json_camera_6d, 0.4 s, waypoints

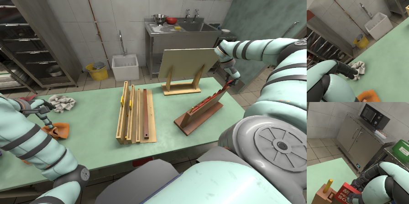R 449 -113 612, 16 53 83, 55 66 -52, 3, tips 13 30 105, 21 46 106, 5 47 105. L -405 58 407, -4 64 77, 48 69 -55, 81, tips 13 10 103, 18 -89 104, 3 -90 105. Base. Head -29 46. Camera 605, 4 -64 -77
{"right": {"position": [0.449, -0.113, 0.612], "rotation": [0.821, -0.542, 0.179, 0.546, 0.656, -0.521], "gripper": 0.003, "thumb": [0.013, 0.030, 0.105], "index": [0.021, 0.046, 0.106], "middle": [0.005, 0.047, 0.105]}, "left": {"position": [-0.405, 0.058, 0.407], "rotation": [0.878, -0.343, 0.334, 0.477, 0.687, -0.548], "gripper": 0.081, "thumb": [0.013, 0.010, 0.103], "index": [0.018, -0.089, 0.104], "middle": [0.003, -0.090, 0.105]}, "base": [0.000, 0.000, 0.000], "head": [-0.499, 0.800]}

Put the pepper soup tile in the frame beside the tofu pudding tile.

{"right": {"position": [0.448, -0.103, 0.625], "rotation": [0.823, -0.540, 0.177, 0.544, 0.657, -0.523], "gripper": 0.000, "thumb": [0.017, 0.044, 0.100], "index": [0.018, 0.037, 0.103], "middle": [0.005, 0.042, 0.103]}, "left": {"position": [-0.405, 0.057, 0.407], "rotation": [0.878, -0.343, 0.334, 0.477, 0.686, -0.549], "gripper": 0.081, "thumb": [0.013, 0.010, 0.103], "index": [0.018, -0.089, 0.104], "middle": [0.003, -0.090, 0.105]}, "base": [0.000, 0.000, 0.000], "head": [-0.499, 0.800]}
